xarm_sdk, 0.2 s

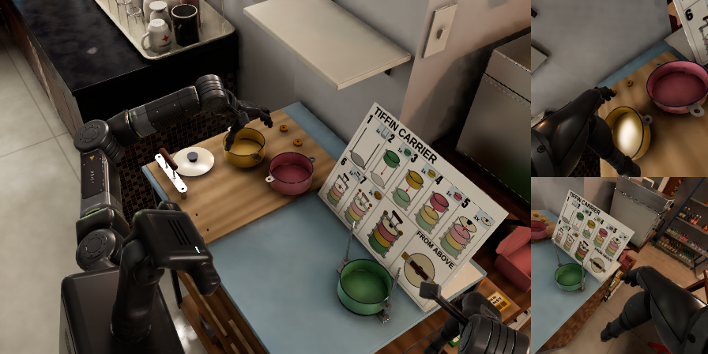R 585 -226 256, -11 27 -96, 92 39 0, 96, tips 15 -12 123, 21 106 124, 4 106 125, -13 107 122, -28 104 102. L 541 516 97, 0 0 -100, -96 -28 0, 96, tips 15 27 114, 21 -121 114, 4 -122 116, -13 -122 112, -28 -117 93. Base. Camera 111 -484 1088, 30 62 -73, 90 -43 1
right.set_servo_cartesian([585.0, -226.4, 256.1, 179.8, -16.9, 113.3])
right.set_gripper_position(850)
right.move_thumb(14.9, -12.0, 123.1)
right.move_index(21.1, 105.6, 124.2)
right.move_middle(4.0, 106.3, 125.3)
right.move_ring(-12.5, 106.7, 121.6)
right.move_little(-28.1, 104.4, 102.2)
left.set_servo_cartesian([541.3, 515.9, 96.6, 179.9, -0.2, -73.9])
left.set_gripper_position(850)
left.move_thumb(15.2, 26.8, 114.2)
left.move_index(21.0, -121.2, 114.3)
left.move_middle(3.8, -121.6, 115.8)
left.move_ring(-13.0, -121.9, 112.3)
left.move_little(-28.0, -116.6, 92.7)
base.move(0.0, 0.0, 0.0)

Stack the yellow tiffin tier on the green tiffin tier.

right.set_servo_cartesian([585.0, -226.5, 256.1, 179.8, -16.9, 113.3])
left.set_servo_cartesian([538.7, 540.4, 91.6, 180.0, -0.1, -73.8])
left.move_thumb(15.4, 27.1, 114.2)
left.move_index(21.0, -121.5, 114.2)
left.move_middle(3.9, -121.8, 115.9)
left.move_ring(-12.9, -122.0, 112.3)
left.move_little(-28.1, -118.5, 91.7)
base.move(0.1, -0.1, 0.0)
